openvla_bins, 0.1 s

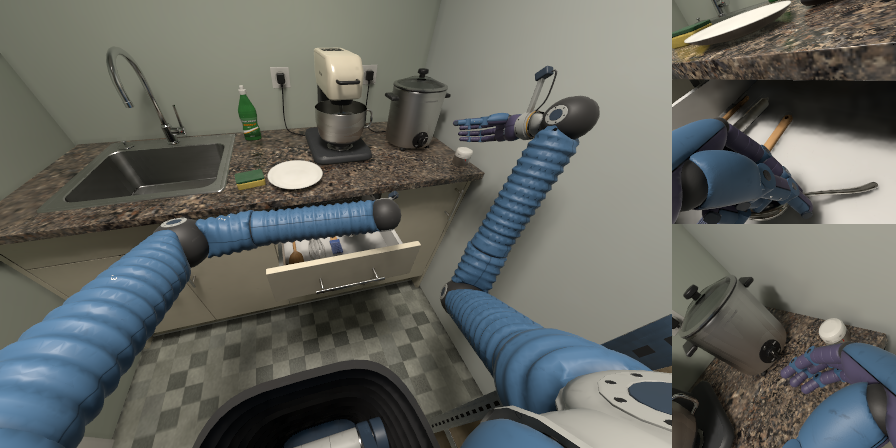R 366 -285 658, -82 -17 55, 57 -18 80, 116, tips 15 -27 139, 23 111 142, 6 111 142, -11 111 137. L 77 19 803, 17 40 90, 90 31 -31, 0, tips 17 -36 143, 16 -52 143, 7 -36 75, -9 -34 62. Camera 1361, 1 -73 -69

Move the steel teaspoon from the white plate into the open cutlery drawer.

128 128 128 128 128 128 255 128 128 128 128 128 128 128 128 128 128 128 128 128 131 130 128 128 128 0 128 128 128 128 128 128 128 128 128 128 128 128
